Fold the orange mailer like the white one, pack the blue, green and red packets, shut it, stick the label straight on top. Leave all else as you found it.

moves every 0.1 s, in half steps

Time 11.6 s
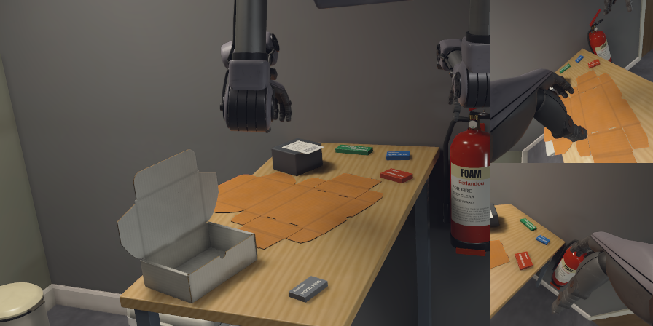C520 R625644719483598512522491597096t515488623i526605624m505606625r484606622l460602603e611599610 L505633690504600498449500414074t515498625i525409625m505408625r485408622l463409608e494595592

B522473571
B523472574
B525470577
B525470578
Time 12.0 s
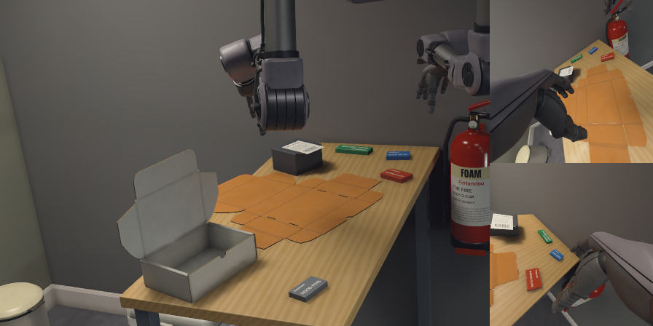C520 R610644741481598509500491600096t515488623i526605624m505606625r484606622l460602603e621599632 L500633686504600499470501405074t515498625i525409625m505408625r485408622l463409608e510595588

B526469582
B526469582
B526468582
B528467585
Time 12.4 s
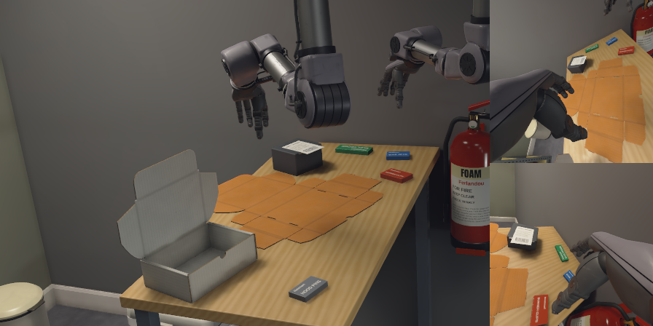C520 R588644761479598503475491596096t515488623i526605624m505606625r484606622l460602603e626599658 L495633680504600500495500400074t515498625i525409625m505408625r485408622l463409608e530595587

B527468585
B528468586
B527468585
B527467586
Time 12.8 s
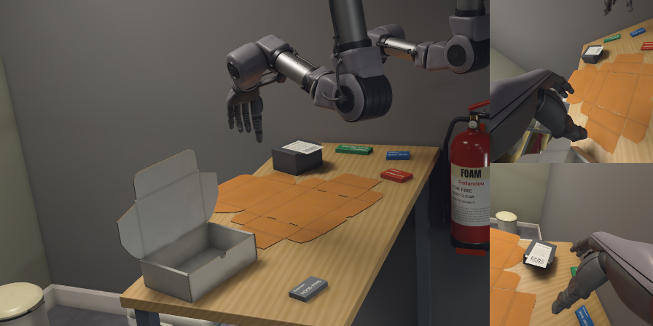C520 R561644775479598498450491586096t515488623i526605624m505606625r484606622l460602603e624599686 L492633673504600501521501402074t515498625i525409625m505408625r485408622l463409608e550595593

B526468583
B527468584
B527469583
B525470579
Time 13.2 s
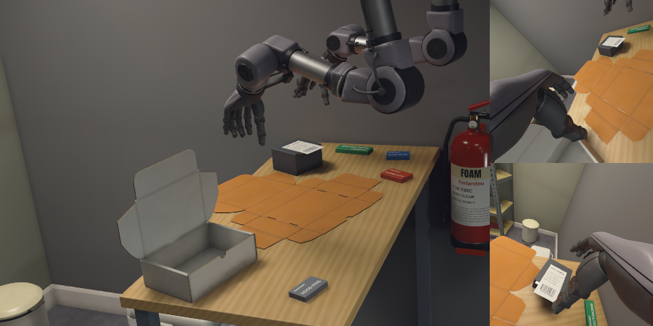C520 R532644782480598493430491571096t515488623i526605624m505606625r484606622l460602603e616599711 L491633666504600502544501410074t515498625i525409625m505408625r485408622l463409608e567595602

B525470578
B524471576
B523473572
B521474569
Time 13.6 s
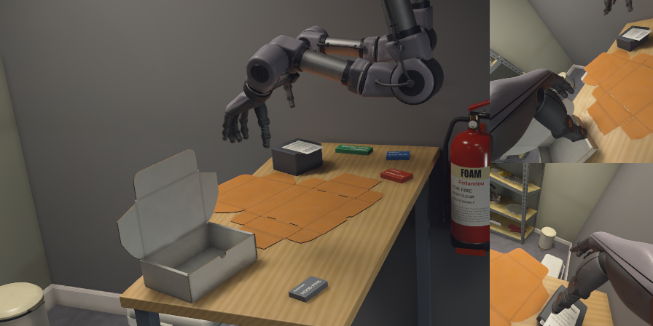C520 R505644781483598488416491553096t515488623i526605624m505606625r484606622l460602603e603599732 L491633659503600503564501423074t515498625i525409625m505408625r485408622l463409608e580595614

B520475565
B520476563
B518477558
B516479553
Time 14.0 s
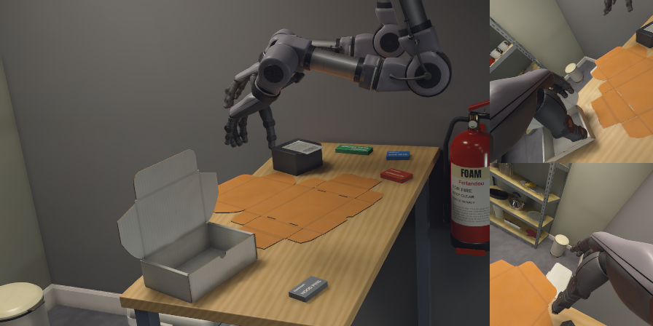C520 R483644776485598485407491536096t515488623i526605624m505606625r484606622l460602603e588599746 L493633654502600504577501437074t515498625i525409625m505408625r485408622l463409608e588595627

B515481548
B513483543
B512485540
B510487535
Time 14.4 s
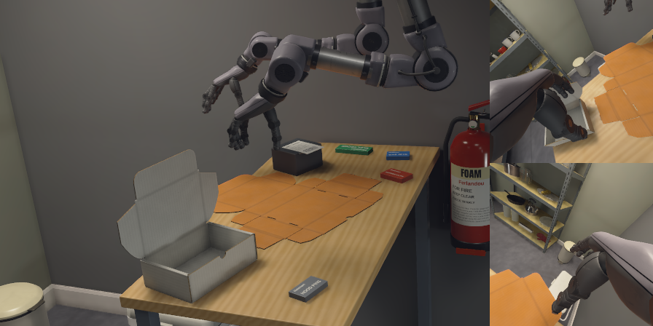C520 R468644770487598483403491523096t515488623i526605624m505606625r484606622l460602603e577599755 L495633650502600504585500448074t515498625i525409625m505408625r485408622l463409608e593595636

B509489529
B507490524
B505492518
B504495512
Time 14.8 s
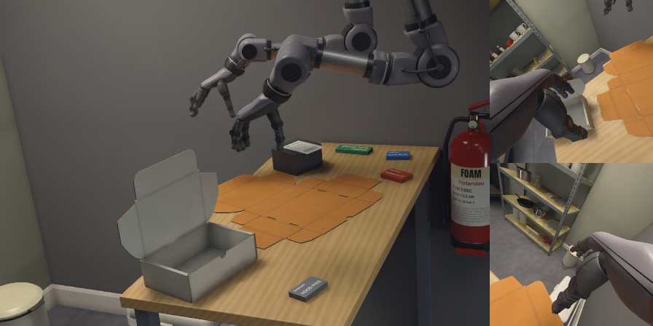C520 R460644766488598482402491516096t515488623i526605624m505606625r484606622l460602603e570599759 L496633648501600504589500454074t515498625i525409625m505408625r485408622l463409608e595595642

B502497507
hold
hold
hold
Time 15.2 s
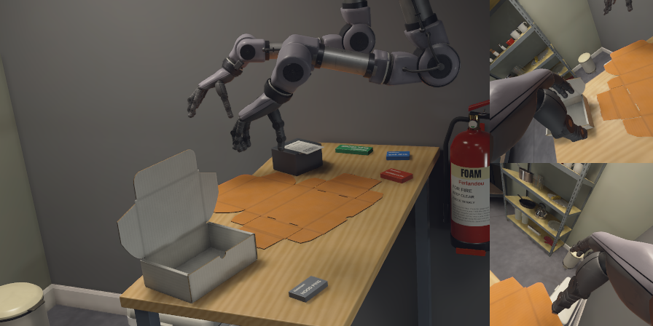C520 R459644765489598482401491515096t515488623i526605624m505606625r484606622l460602603e569599759 L496633648502600504589500455074t515498625i525409625m505408625r485408622l463409608e595595643

hold
hold
R500502500 L500502500
R500512500e500512500 L500512500e500512500
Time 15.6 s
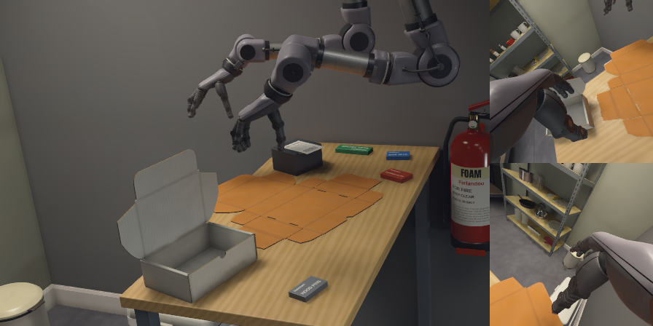C520 R459644765489598482401491515096t515488623i526605624m505606625r484606622l460602603e569599759 L496633648501600504589500455074t515498625i525409625m505408625r485408622l463409608e595595643

R500528500e500528500 L500528500e500528500
R500540500e500540500 L500540500e500540500
R500550500e500542500 L500550500e500542502
R500548500e500540500 L500548500e502540502
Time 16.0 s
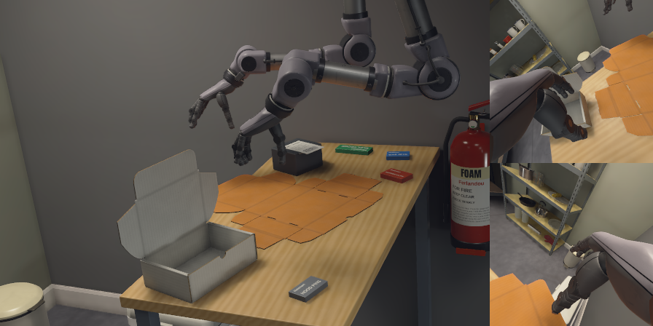C520 R459654765489598482401491515096t515488623i526605624m505606625r484606622l460602603e569606759 L496643648502600504589500455074t515498625i525409625m505408625r485408622l463409608e595602643

R500544500e500540500 L500544500e502540500
R500540500e500540500 L500540500e500540500
R500542500e500540500 L500540500e500540500
R500540500e500540500 L500538500e500540500
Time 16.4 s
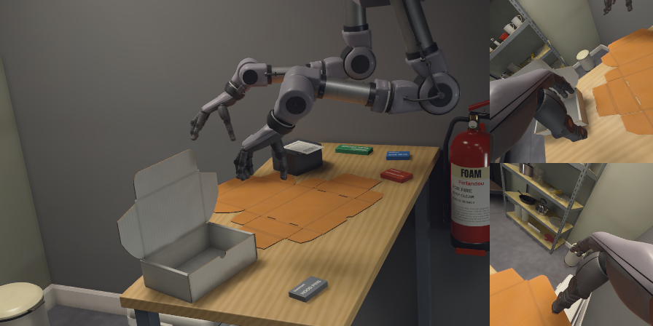C520 R459663765489598482401491515096t515488623i526605624m505606625r484606622l460602603e569615759 L496652648502600504589500455074t515498625i525409625m505408625r485408622l463409608e595611643

R500538500e500542500 L500538500e500542500
R500532500e500542500 L500534500e500542500
R500526500e500540500 L500526500e498540498
R500514500e500522500 L500512500e498522498
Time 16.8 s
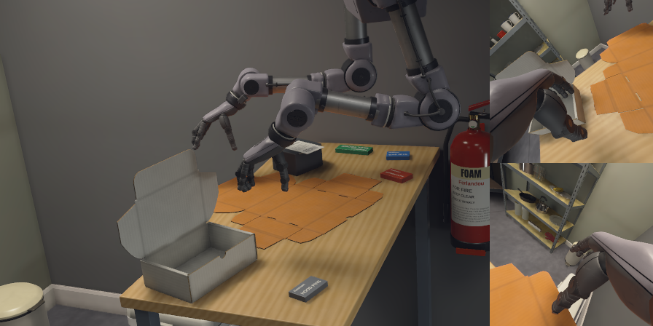C520 R459670765489598482401491515096t515488623i526605624m505606625r484606622l460602603e569624759 L496658648501600504590500455074t515498625i525409625m505408625r485408622l463409608e595620643

hold
hold
hold
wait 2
Rt514509502i501506498m500502500
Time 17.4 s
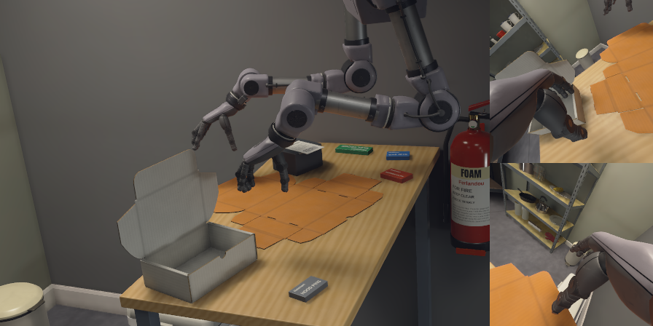C520 R459670765489598482401491515096t515488623i526605624m505606625r484606622l460602603e569625759 L496658648502600504589500455074t515498625i525409625m505408625r485408622l463409608e595620643

Rt545536498i502518491m500514497r499507498l500501499
Rt558565481i503527484m500523494r498516493l499504497
Rt539585461i503529478m500534485r497530483l497512491
Rt500579454i502519483m500528484l496519484
